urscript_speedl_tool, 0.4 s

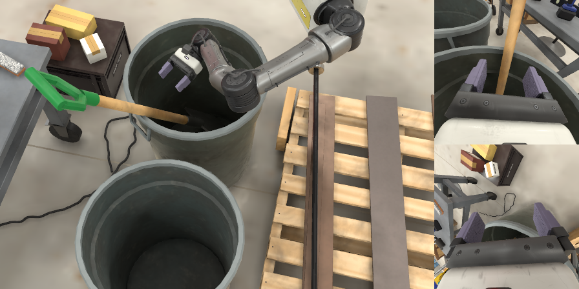R -171 1564 1530, -55 82 17, 80 45 41, 94. L -196 1612 1129, -67 26 -70, -72 0 69, 70. Base. Camera 2274, -2 88 48, 100 3 0

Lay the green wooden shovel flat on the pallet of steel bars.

speedl(in_tool([0.000, 0.000, 0.000, 0.00, 0.00, 0.00]), a=5) # right
rq_move(0) # right
speedl(in_tool([-0.094, 0.026, 0.051, -0.05, 0.01, 0.01]), a=5) # left
rq_move(65) # left
set_base([0.000, 0.000, 0.000])
